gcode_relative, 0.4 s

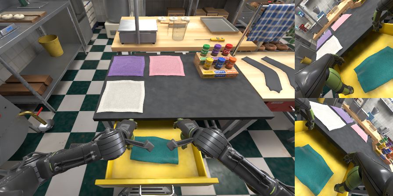R 328 -148 867, 0 -1 -100, 99 15 0, 81, tips 15 0 124, 24 95 125, 6 95 125, -10 40 66, -21 39 60. L 326 71 866, 1 1 -100, -99 13 -1, 81, tips 15 1 125, 24 -95 125, 7 -95 125, -10 -40 66, -21 -40 59. Base. Head 0 50. Camera 99 -1 1410, 64 0 -77, 0 -100 0

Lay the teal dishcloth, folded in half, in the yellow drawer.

T1 G91 G1 X-22.1 Y6.3 Z-25.8 A0.3 B-1.9 C0.9 S64.3
T1 M100 (thumb) 0.3 7.6 0.0
T1 M100 (index) -0.4 -5.3 0.5
T1 M100 (middle) 0.0 -6.0 0.0
T1 M100 (little) -0.2 -0.4 -0.9
T2 G91 G1 X-15.9 Y-4.4 Z-25.9 A-0.3 B-2.5 C-0.8 S69.5
T2 M100 (thumb) 0.1 -0.2 -0.7
T2 M100 (index) 0.0 2.1 -0.7
T2 M100 (middle) 0.0 4.9 0.0
T2 M100 (ring) 0.2 0.3 0.7
T2 M100 (little) 0.2 0.2 1.0
